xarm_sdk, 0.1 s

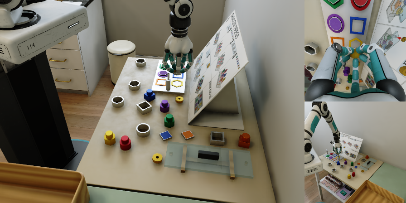R 473 347 862, 0 -1 -100, 88 -47 1, 24, tips 0 -18 144, 18 -6 144, 12 15 144, -12 18 145, -21 -8 145. Base. Camera 834 -488 1418, -39 68 -62, 87 49 -1
arm.set_servo_cartesian([473.4, 346.5, 861.7, 179.5, 0.3, 62.0])
arm.set_gripper_position(126)
arm.move_thumb(0.0, -18.2, 143.8)
arm.move_index(17.7, -6.4, 144.2)
arm.move_middle(12.2, 15.3, 144.5)
arm.move_ring(-11.8, 18.0, 144.8)
arm.move_little(-20.5, -8.5, 145.4)
base.move(0.0, 0.0, 0.0)

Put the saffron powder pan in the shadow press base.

arm.set_servo_cartesian([473.9, 346.6, 833.5, 179.6, -0.1, 62.0])
arm.set_gripper_position(45)
arm.move_thumb(0.0, -8.2, 137.9)
arm.move_index(1.0, -0.3, 134.0)
arm.move_middle(0.2, 1.3, 133.5)
arm.move_ring(-0.8, 1.9, 133.7)
arm.move_little(-1.4, 0.2, 134.0)
base.move(-0.2, 0.2, 0.0)
